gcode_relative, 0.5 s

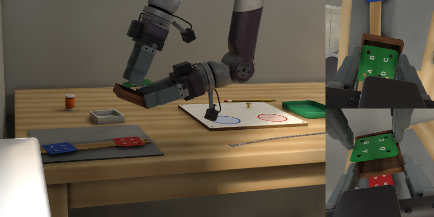R 547 8 103, 66 69 -30, 72 -70 -1, 71. L 568 31 148, 23 30 -93, 72 -70 -5, 59. Camera -19 883 335, 50 -83 -24, -85 -52 3

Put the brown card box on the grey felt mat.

T1 G91 G1 X0.0 Y0.0 Z0.0 A0.0 B0.0 C0.0 S60.9
T2 G91 G1 X1.3 Y0.9 Z-2.1 A-2.2 B-1.6 C0.6 S53.1
